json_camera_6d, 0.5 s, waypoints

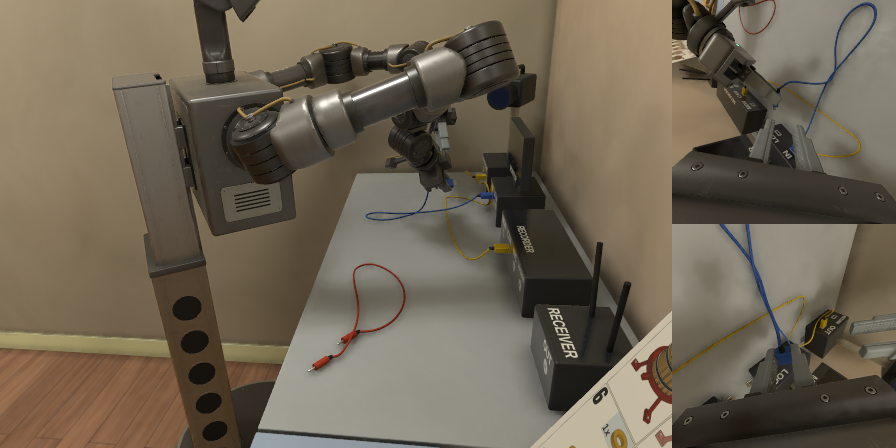R 270 -102 1233, 53 37 76, -5 -89 46, 20. L 280 -195 1294, 8 93 -35, 2 35 94, 27. Base. Camera 1391, -7 -91 -41
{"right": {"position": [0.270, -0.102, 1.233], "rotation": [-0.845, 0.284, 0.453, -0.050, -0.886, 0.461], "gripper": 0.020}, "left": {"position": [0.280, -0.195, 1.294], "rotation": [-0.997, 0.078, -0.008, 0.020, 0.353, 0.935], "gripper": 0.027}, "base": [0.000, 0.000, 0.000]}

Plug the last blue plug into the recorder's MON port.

{"right": {"position": [0.301, -0.039, 1.129], "rotation": [-0.821, 0.417, 0.389, 0.126, -0.533, 0.837], "gripper": 0.000}, "left": {"position": [0.279, -0.203, 1.297], "rotation": [-0.997, 0.078, -0.008, 0.020, 0.353, 0.935], "gripper": 0.027}, "base": [0.000, 0.000, 0.000]}
